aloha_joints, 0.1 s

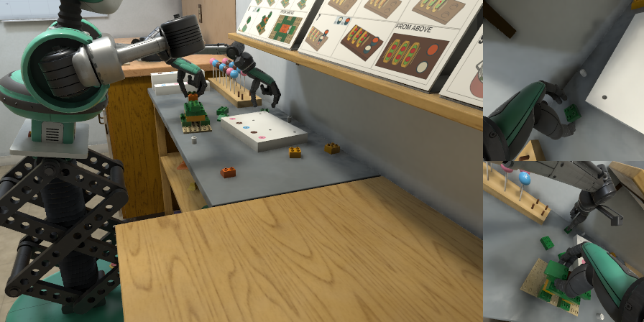R joints 115 -1 -95 101 -114 94 -71, 433 141 920, 2 1 -100, 99 -13 2, 25, tips 15 26 124, 24 66 125, 6 66 124, -10 43 56, -22 42 51. L joints 93 31 -81 71 69 -57 22, 696 108 864, 0 -1 -100, -93 36 0, 52, tips 15 -13 125, 24 -81 126, 6 -80 126, -10 -40 66, -21 -39 59. Torso joints 177. Base. Camera 162 -1233 1267, 29 87 -40, 95 -32 -1
[1.629, 0.545, -1.410, 1.245, 1.208, -0.989, 0.378, 0.54, 0.015, -0.013, 0.125, 0.024, -0.081, 0.126, 0.006, -0.080, 0.126, -0.010, -0.040, 0.066, -0.021, -0.039, 0.059, 2.013, -0.016, -1.665, 1.763, -1.994, 1.644, -1.231, 0.26, 0.015, 0.026, 0.124, 0.024, 0.066, 0.125, 0.006, 0.066, 0.124, -0.010, 0.043, 0.056, -0.022, 0.042, 0.051, 0.177, 0.000, 0.000, 0.000]

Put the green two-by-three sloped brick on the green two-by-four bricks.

[1.629, 0.543, -1.409, 1.239, 1.211, -0.988, 0.373, 0.54, 0.015, -0.014, 0.125, 0.024, -0.081, 0.126, 0.006, -0.081, 0.126, -0.010, -0.040, 0.065, -0.021, -0.039, 0.059, 1.998, -0.020, -1.685, 1.761, -2.007, 1.629, -1.225, 0.11, 0.019, 0.062, 0.108, 0.021, 0.047, 0.118, 0.005, 0.048, 0.117, -0.010, 0.042, 0.056, -0.021, 0.041, 0.051, 0.177, 0.000, 0.000, 0.000]
